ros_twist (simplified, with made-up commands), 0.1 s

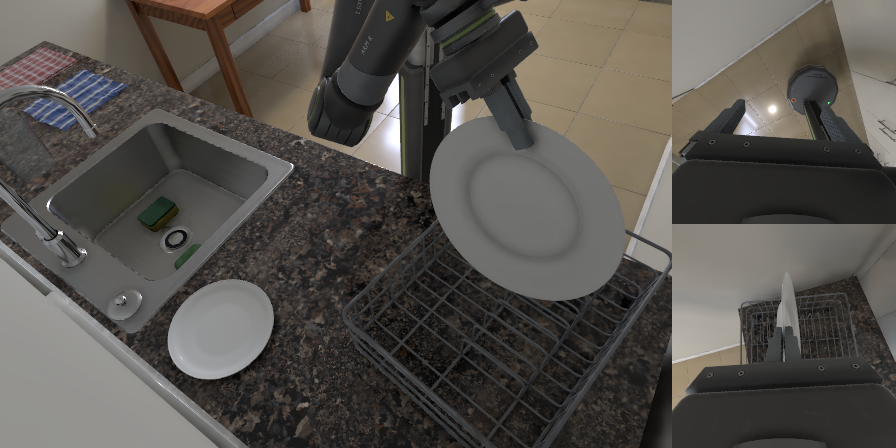R 627 -278 367, 59 27 -76, 40 -92 -1, 3. L 311 319 288, 0 0 -100, 0 -100 0, 110. Camera 935 -571 719, -62 12 -77, 35 93 -13

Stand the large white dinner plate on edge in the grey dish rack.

right_twist: {linear: {x: 0.089, y: 0.063, z: -0.034}, angular: {x: 0.62, y: 0.36, z: 0.10}}
right_gripper: {position: 0.000}
left_twist: {linear: {x: 0.000, y: 0.000, z: 0.000}, angular: {x: 0.00, y: 0.00, z: 0.00}}
left_gripper: {position: 0.110}
